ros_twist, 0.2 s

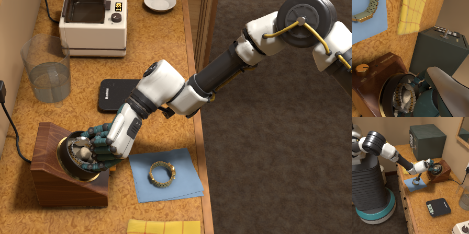R 649 -350 120, 90 -1 -44, -9 97 -21, 40, tips 16 8 124, 15 81 126, 6 45 63, -10 42 56, -22 42 51. Camera 540 274 917, -8 -67 -74, -100 5 7

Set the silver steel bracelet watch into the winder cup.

twist: {linear: {x: 0.000, y: -0.003, z: -0.003}, angular: {x: 0.00, y: 0.00, z: 0.00}}
gripper: {position: 0.045}
thumb: {thumb_x: 0.000, thumb_y: -0.015, thumb_z: 0.000}
index: {index_x: -0.004, index_y: 0.017, index_z: 0.002}
middle: {middle_x: 0.000, middle_y: 0.000, middle_z: 0.000}
ring: {ring_x: 0.000, ring_y: 0.000, ring_z: 0.000}
little: {little_x: 0.000, little_y: 0.000, little_z: 0.000}
